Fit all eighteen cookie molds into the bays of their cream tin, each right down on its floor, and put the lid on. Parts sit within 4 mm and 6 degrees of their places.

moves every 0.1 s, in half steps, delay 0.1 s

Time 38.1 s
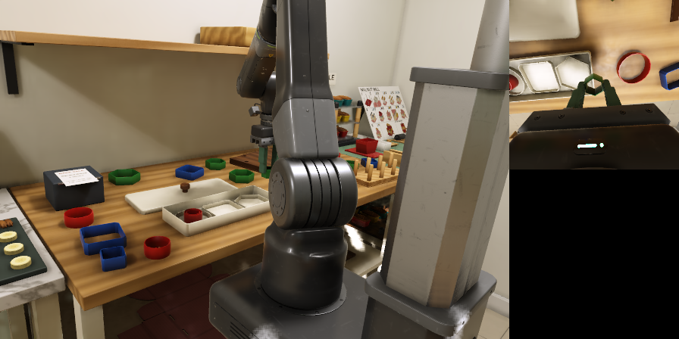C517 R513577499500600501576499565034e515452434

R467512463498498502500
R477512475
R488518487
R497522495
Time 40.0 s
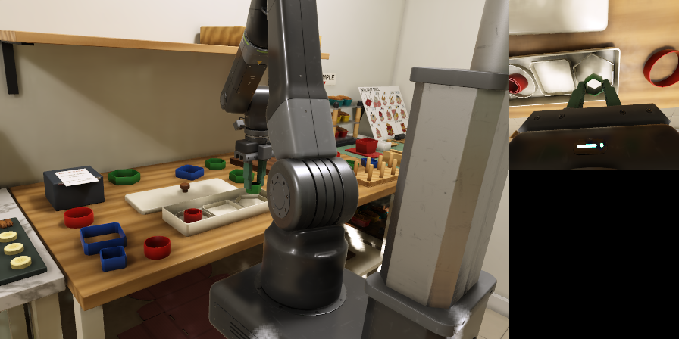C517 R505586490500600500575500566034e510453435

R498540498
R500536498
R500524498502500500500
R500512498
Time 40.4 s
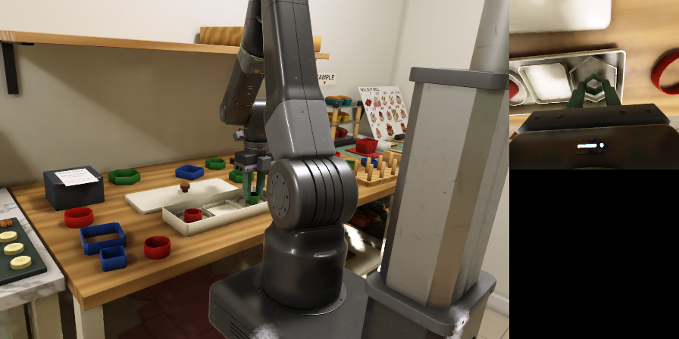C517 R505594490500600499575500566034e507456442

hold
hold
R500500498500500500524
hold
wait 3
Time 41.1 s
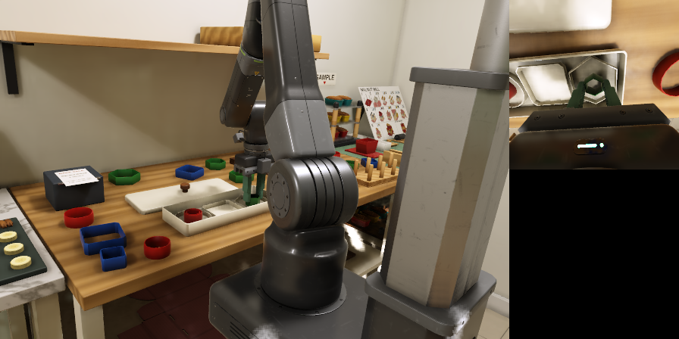C517 R505595490500600500575500566035e507457443

hold
hold
hold
R500470500
R496446501
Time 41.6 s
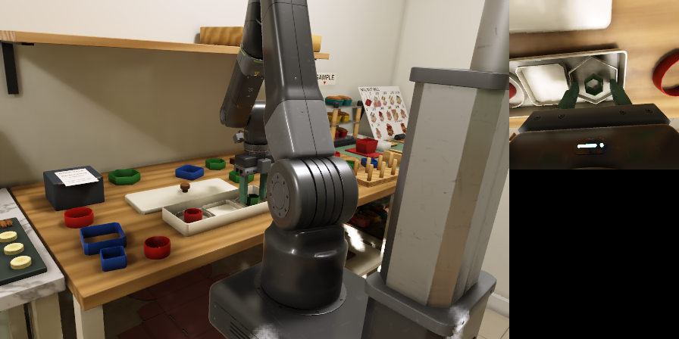C517 R505595490500600500575500566058e507457443

R479452514502502500500
R459476532
R437490548502504502500
R421494555504506503500
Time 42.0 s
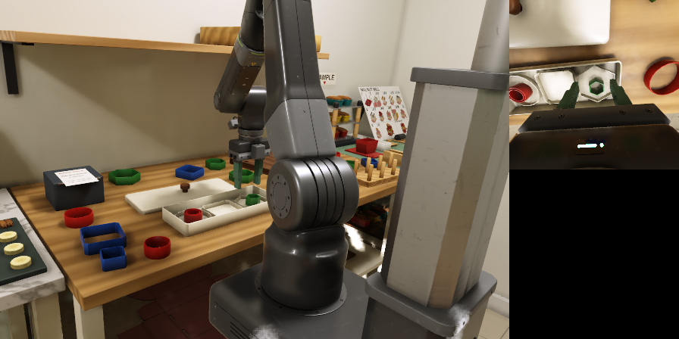C517 R499586495500600501576500565058e508454438

R413494554504506503500
R408496550504504503500
R406496548503504505500
R405498544505506505500
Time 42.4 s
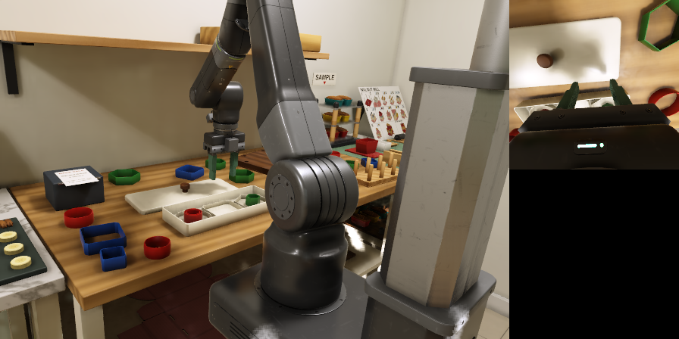C517 R479585507498600503579500562058e499459443

R404498539505506503500
R401496537504504503500
R399496532504504503500
R400498528505506505500
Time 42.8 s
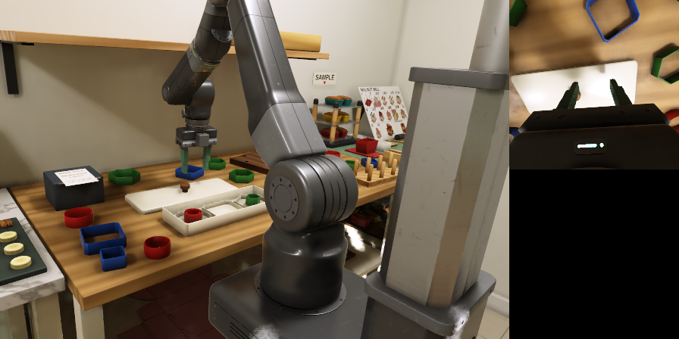C517 R458585516496600506581500559058e489465448

R399498524505506505500
R397498522504504503500
R396498517504504503500
R397498514505506503500
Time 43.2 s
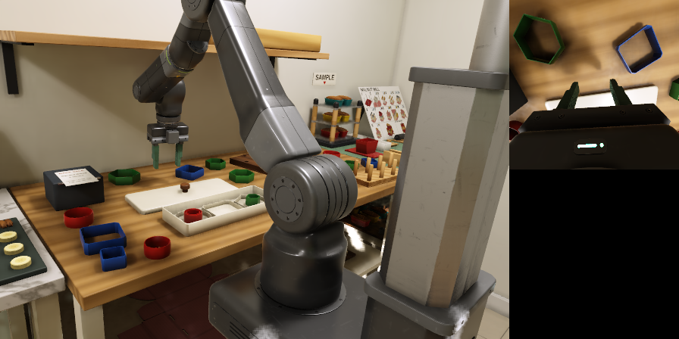C517 R436585522494599509583500555058e478473450

R396496509505506503500
R395496505503506505500
R396498501503504505500
R396498497505504503500
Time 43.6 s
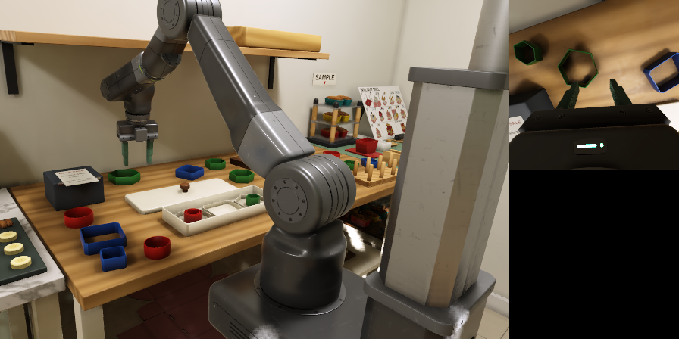C517 R413585525493599512586500552058e467481451

R397498493505506503500
R398500489504506503500
R405502486504504503500
R416504483504504503500
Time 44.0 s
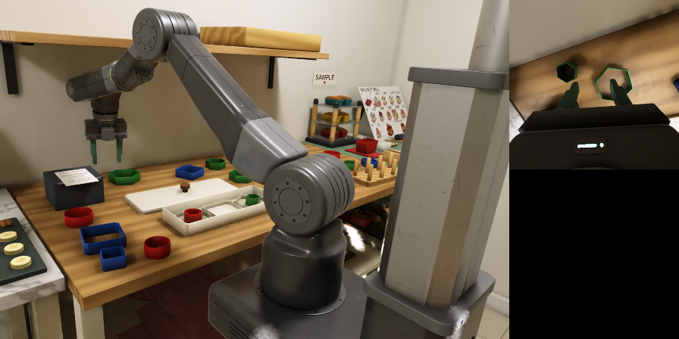C517 R390585523492599515588500548058e455493450

R436504485504504503500
R455506489504502503500
R479514494
R495520497
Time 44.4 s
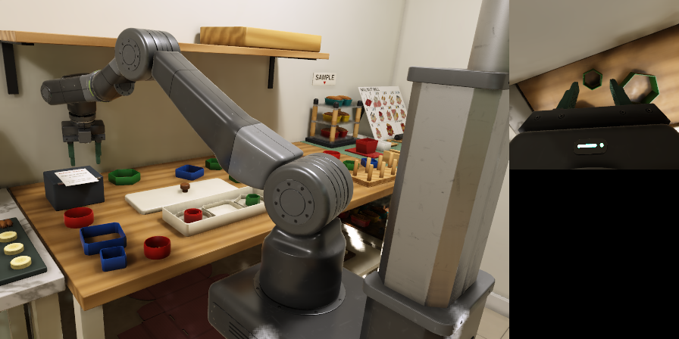C517 R377586521491598518589499546058e447502449

R502514500
hold
hold
hold
R502498498
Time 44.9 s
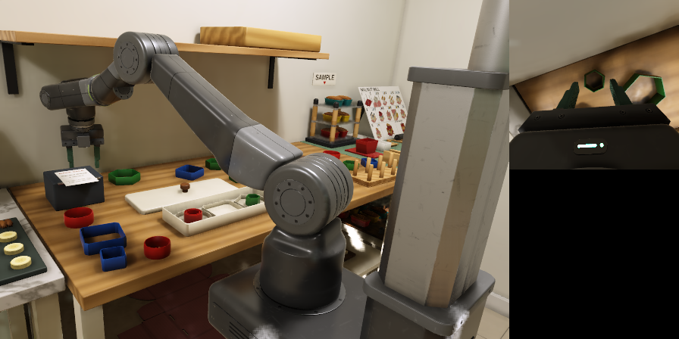C517 R377589521491598518589500546058e446504449

R502498498502502500500
R502502500507508504500
R502506502515516507500
R502508502516518510500
R502510502517518508500
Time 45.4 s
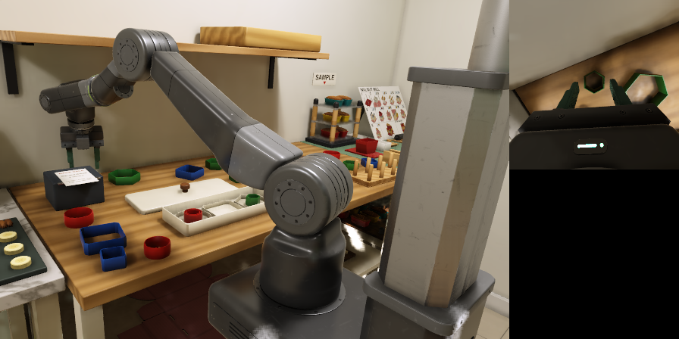C517 R377590521490597524591499541058e446502447

R502512502511512504500
R500514500
R502516500
R502514500
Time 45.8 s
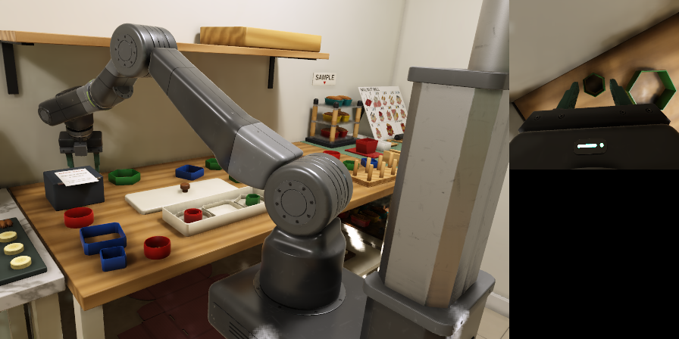C517 R376593521489594532595500533058e445501445

R502508498
hold
hold
hold
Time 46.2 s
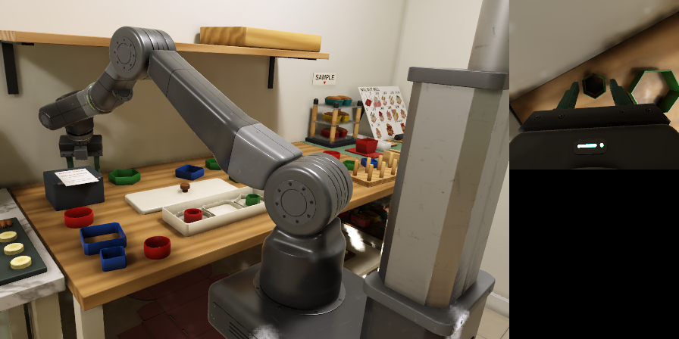C517 R376595521489594532595500533058e445502446

hold
hold
R504496501
hold
R504498501
hold
hold
R502498498500500500482
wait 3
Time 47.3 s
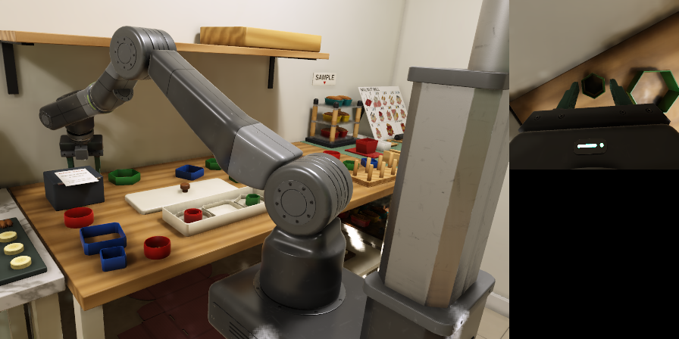C517 R377595521489594532595500533058e445502446

hold
hold
hold
hold
R502472500
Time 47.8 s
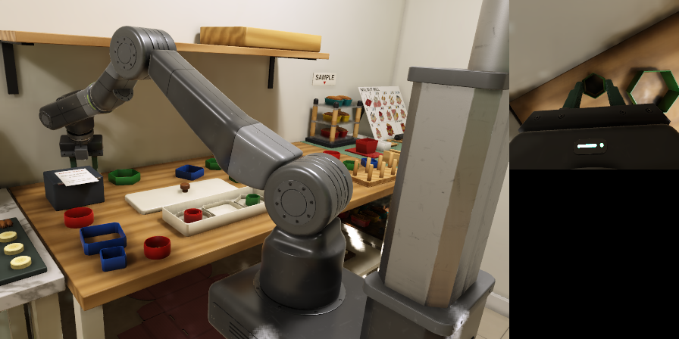C517 R377595521489594532595500533044e445502446

R506450499
R528448493500498502500
R551462488500496500500
R575468483500494500500
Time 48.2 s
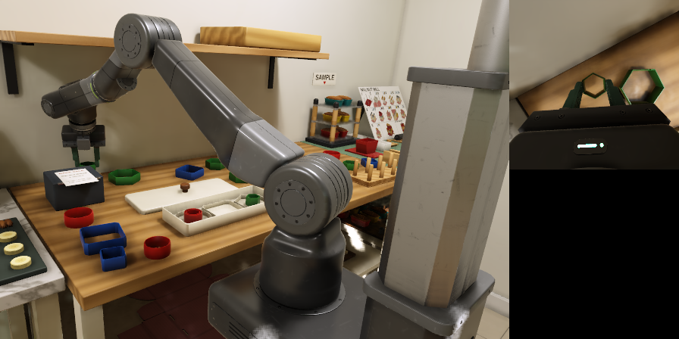C517 R380587521488594532594500534044e448496444

R592474478500492500500
R603480476500492500500
R605484475498492500500
R605488475498492500500
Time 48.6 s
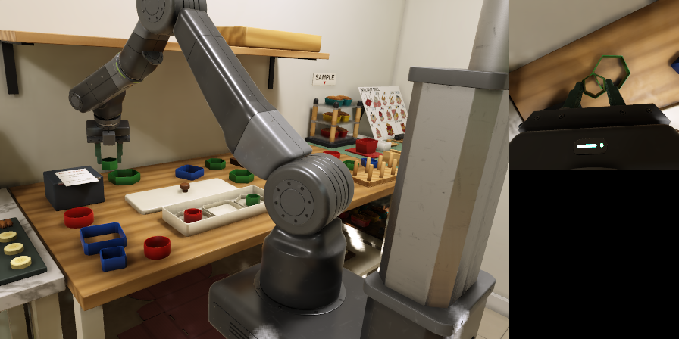C517 R400582516486594532592500539044e460480441

R605490477500490498500
R605490475500490498500
R605490475500492500500
R605492475500492500500
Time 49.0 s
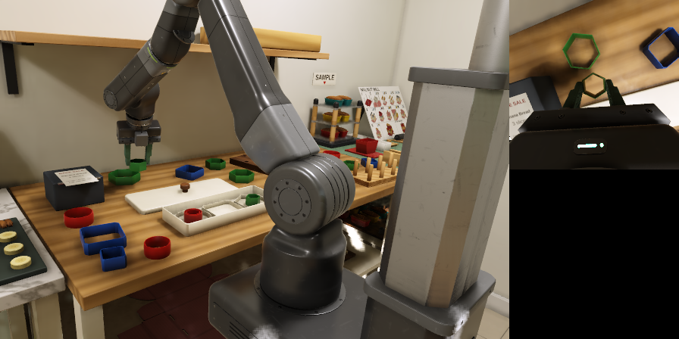C517 R422580510484594531589500546044e474467437

R605492475500492498500
R605492475498492498500
R605490477498490500500
R605492477500490500500
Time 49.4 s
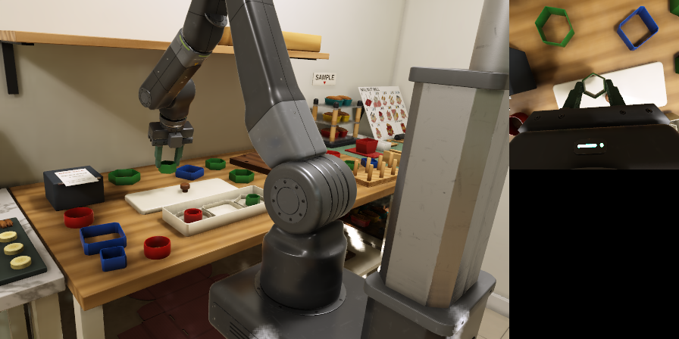C517 R445578505482594529586500551044e487458433

R605492475500492500500
R604492472500492500500
R603492474500492498500
R605494475500492498500
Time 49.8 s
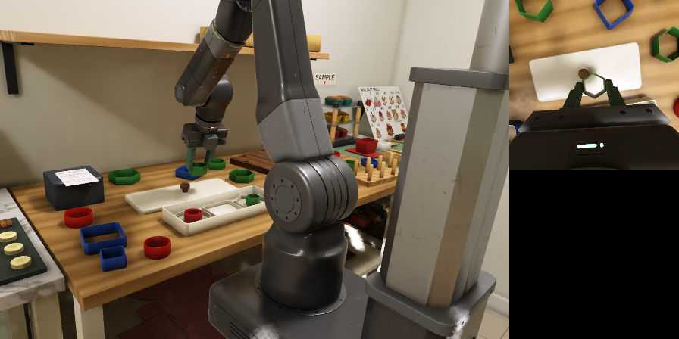C517 R468577499480594528582500557044e501452428

R605496475498492500500
R601498476498492500500
R597502477500492498500
R584508479500492498500
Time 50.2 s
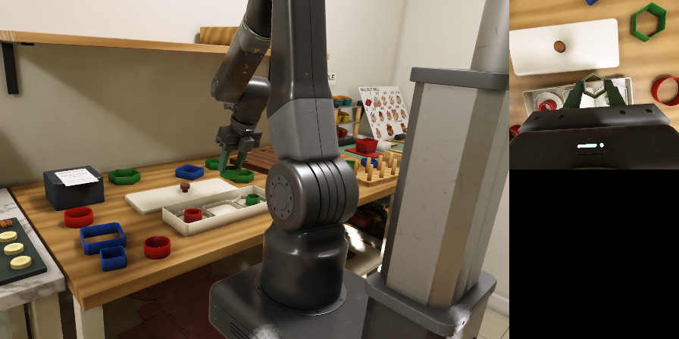C517 R490576494478594527578501562044e512448422

R569512484500494498500
R549514488500496498500
R532514492500496500500
R517520495
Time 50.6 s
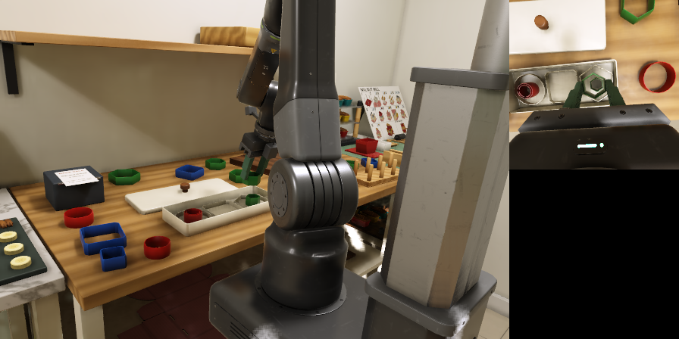C517 R503579490477594526576500565044e518447422

R507524497
R500522498
R498514500
R498506500
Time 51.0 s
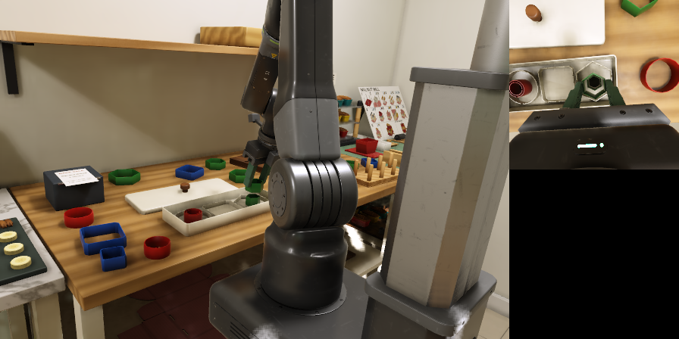C517 R505584490477594526575500566044e517449426

hold
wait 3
R498500498
hold
R498500498
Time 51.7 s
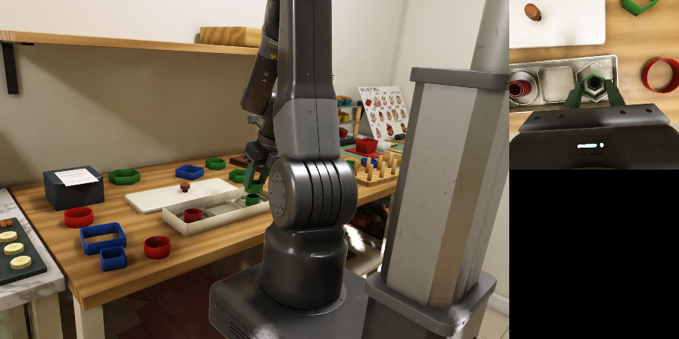C517 R504584490477594526575500566044e517449427

hold
hold
R500494500500494500500
R500490498500490500500
R500488498500486500500
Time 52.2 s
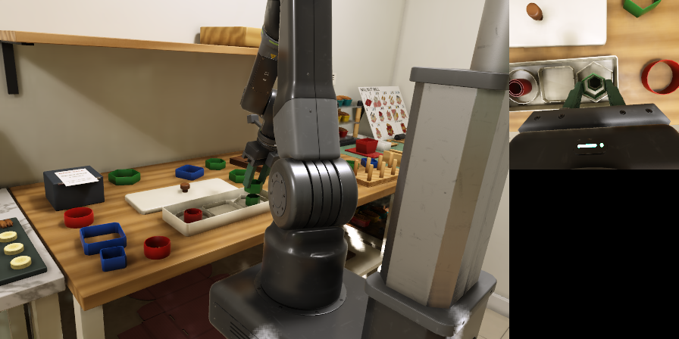C517 R504583490476594525573500568044e517449427

R498488498500486500500
R498490498500488500500
R500494498500492500500
R500504500
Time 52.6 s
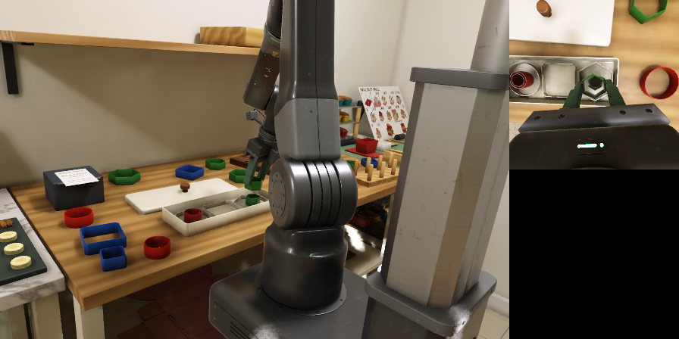C517 R504581490474594523567500575044e518448425

R500512500
R500514498
R500510498
hold
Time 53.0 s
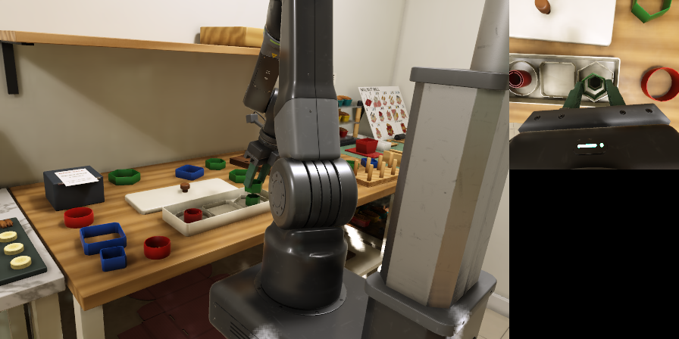C517 R504584490474594522566500575044e518449427

hold
hold
R500506498
R500512498
R500520498
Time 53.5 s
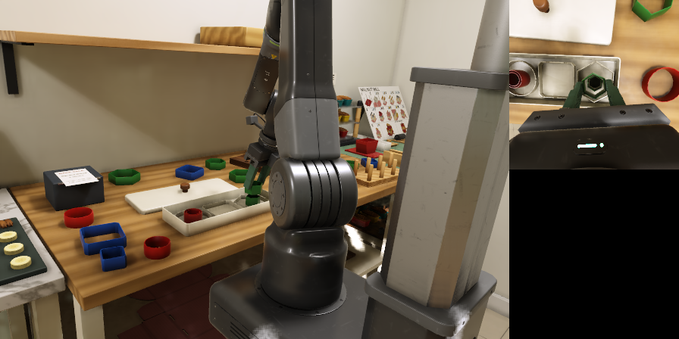C517 R504585490474594522566500575044e518449429

R498524498500502500500
R498530500500514500500
R500530500500524500500
R500526498500518500500
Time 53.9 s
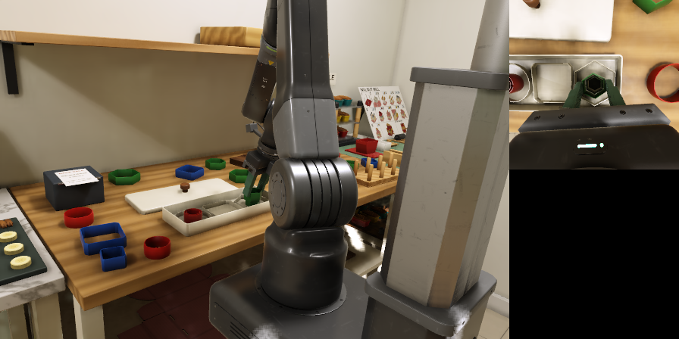C517 R504591490476594524571501570044e516451434

R500518498
R500510498
hold
hold
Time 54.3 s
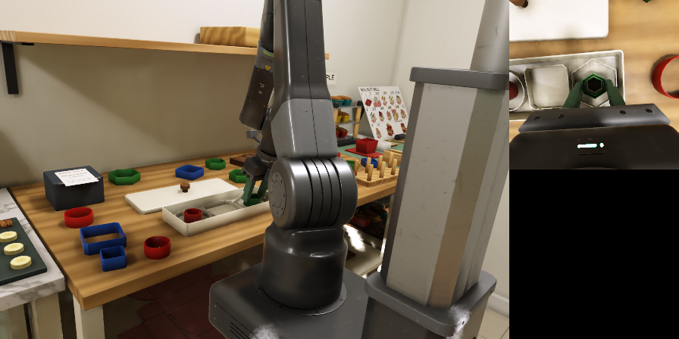C517 R504594490477594525575500566044e514453438

R500500500500502498524
hold
R500500500500500500500
hold
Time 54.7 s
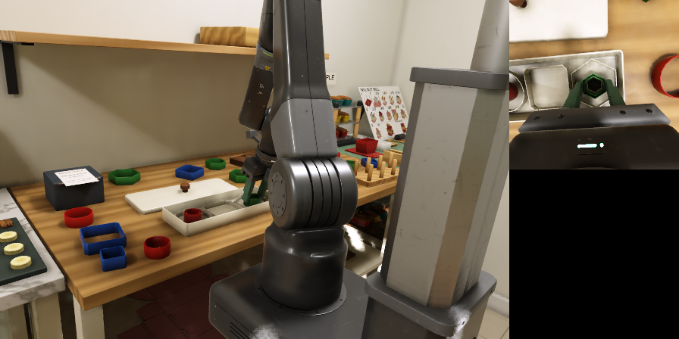C517 R504594490478594526575500566044e514453438

hold
hold
hold
hold
R500476498
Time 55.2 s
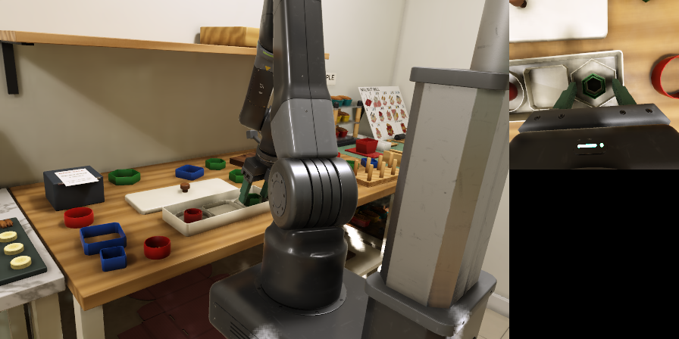C517 R504594490477594525575500566068e514453438

R500452498
R501440496
R500446498
R500466500
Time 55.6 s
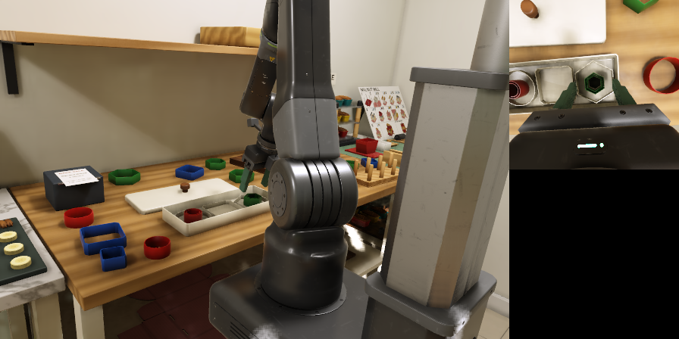C517 R505585490477594526575500566068e516450429

hold
hold
hold
hold
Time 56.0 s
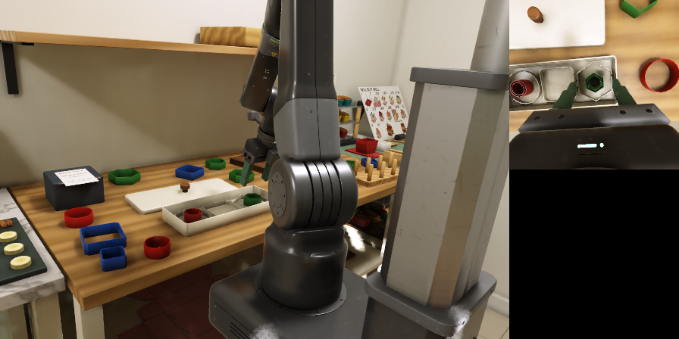C517 R505582490477594525575500566068e517448425

B500494500
B500482500
R502500500 B500469499
B500458499
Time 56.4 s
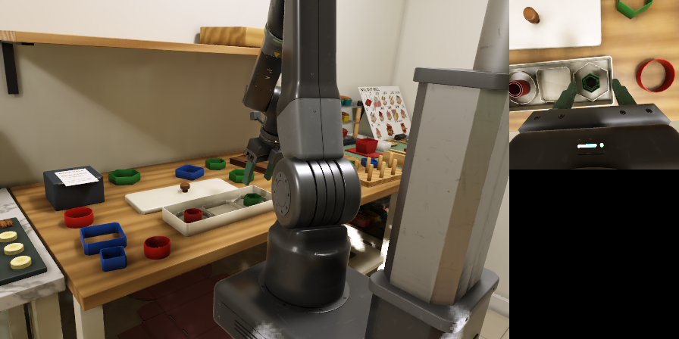C517 R508582493478594526575500566068e520448427

B500448499
B500441499
B500437499
B500436499
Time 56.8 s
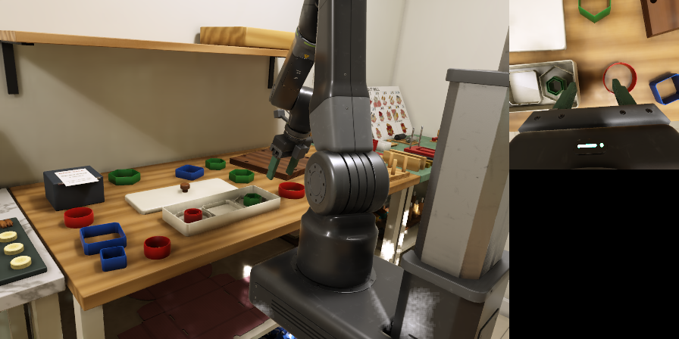C517 R526582509478594526575500566068e536448441

B500438499
B500441499
B500447499
B500456499
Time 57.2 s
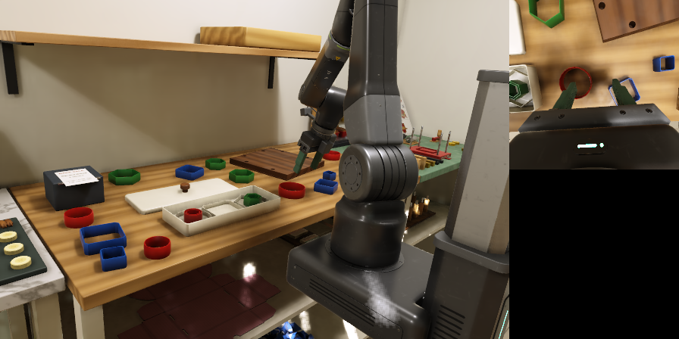C517 R546582527478594526576500566068e556448460

B500466499
B500478500
B500490500
hold
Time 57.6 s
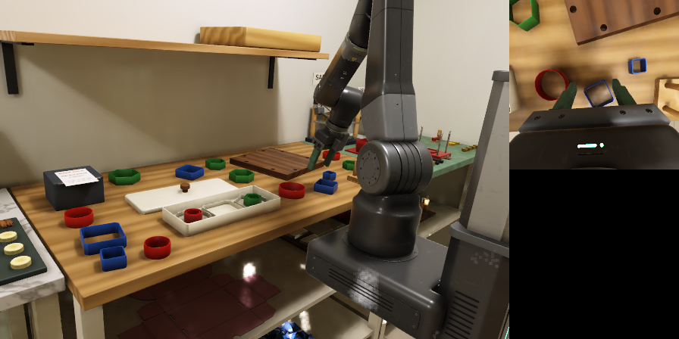C517 R556582536478594525576500565068e568448470

hold
hold
hold
hold
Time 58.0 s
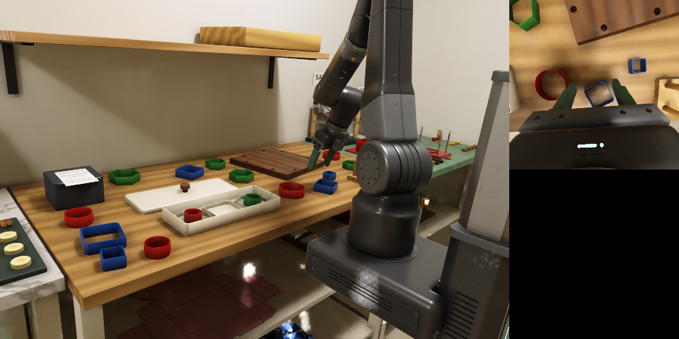C517 R556582536478594526576500565068e568448470

hold
R514492519498504498500
R530486543495508495500
R544486562491510494500
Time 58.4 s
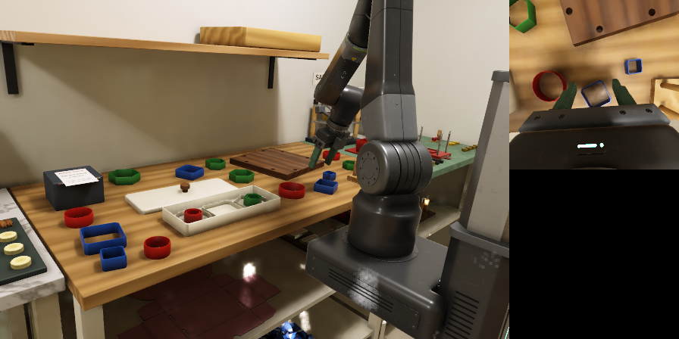C517 R558581539479595525577500564068e568448471

R552490574489512492500
R557496581489514492500
R557502581489516492500
R559504582489516492500
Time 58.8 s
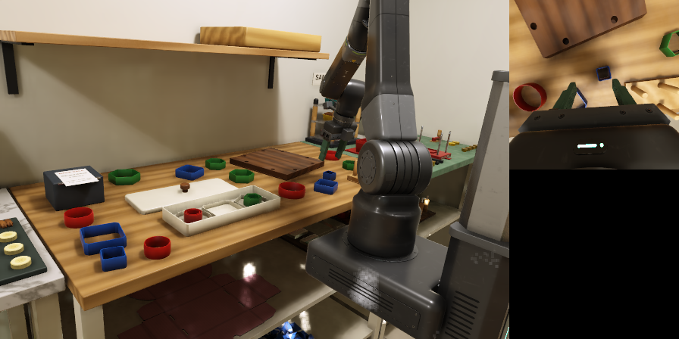C517 R570579555486597519583501556068e570452481

R559504582489514492500
R557504581489514492500
R557506581489514492500
R557508581489514494500
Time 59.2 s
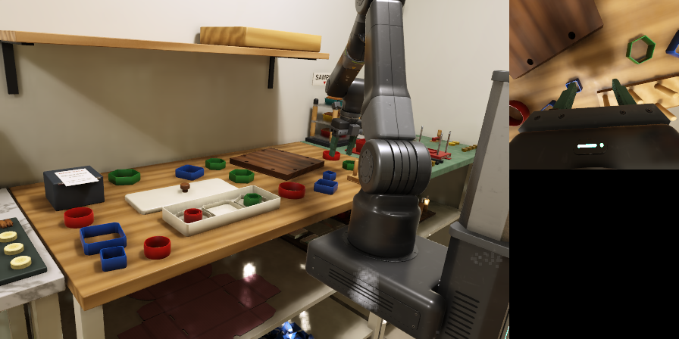C517 R582581573494599511588500547068e573459496

R555510579489514494500
R553514572491514494500
R546518563491512496500
R535518548493508496500
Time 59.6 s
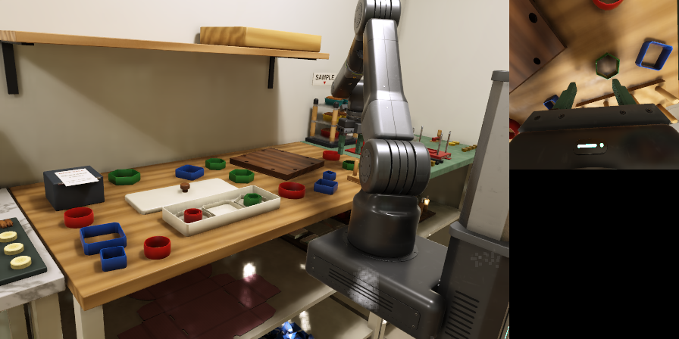C517 R595584590498600503593500537068e578471512

R524518533496506497500
R511518517
R504520503
R500514498
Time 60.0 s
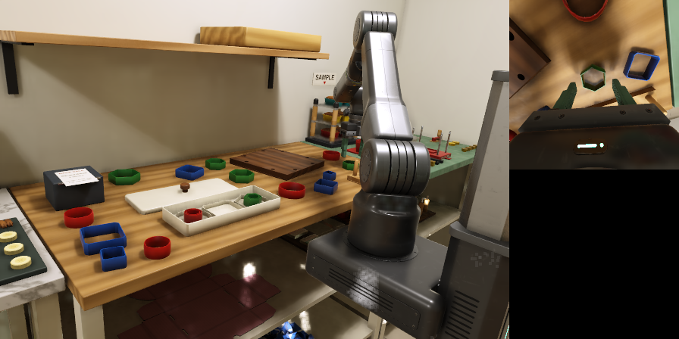C517 R599588596500600500594500534068e580479520

hold
hold
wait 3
R499496496
hold
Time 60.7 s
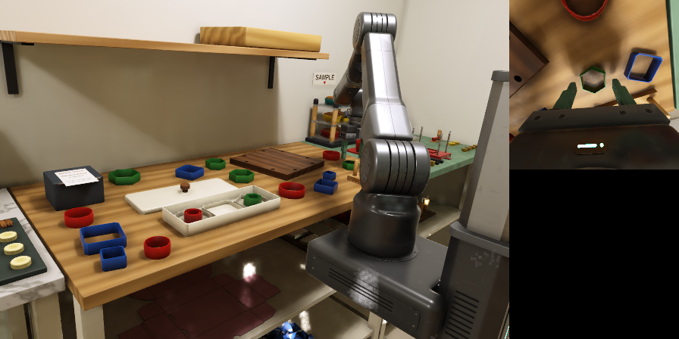C517 R599590596500600500594500534068e580480521

hold
hold
R499518496500498500500
R497534495500496500500
R497532495
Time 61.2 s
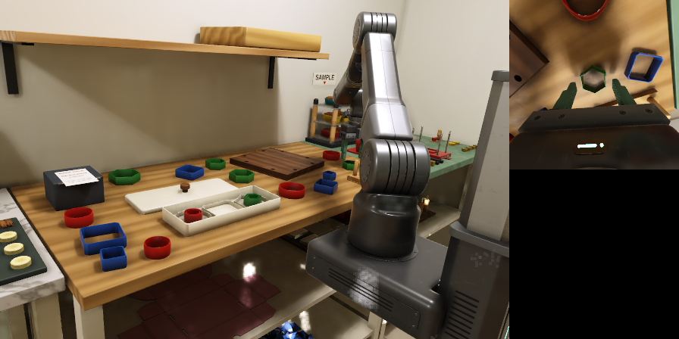C517 R599591596500600500594500535068e580480521

R498516498
R498506498
hold
hold
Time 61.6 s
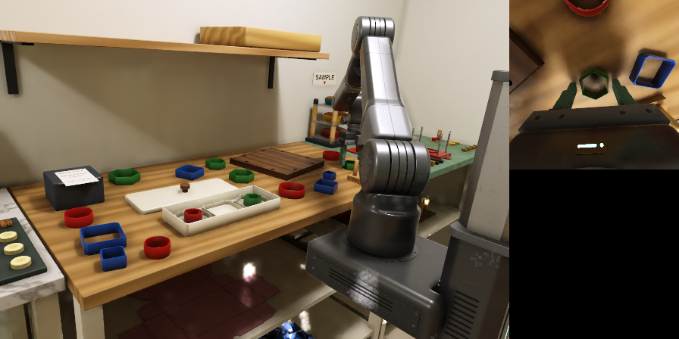C517 R598596596500600500593500536068e580482523

hold
R501498496500500500482
hold
R500498498
hold
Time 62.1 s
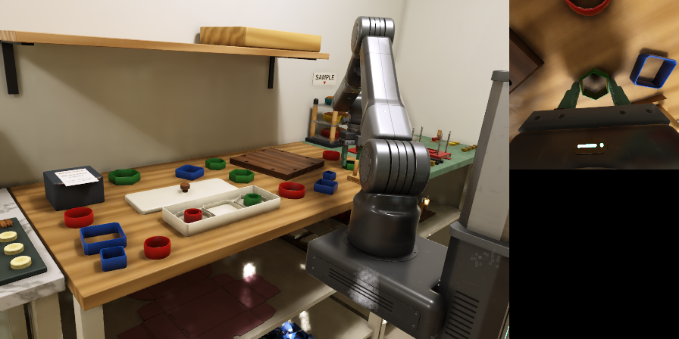C517 R599596596500600500593500536053e580482523

hold
hold
R500498498500500500496
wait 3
R499472496
R497450493
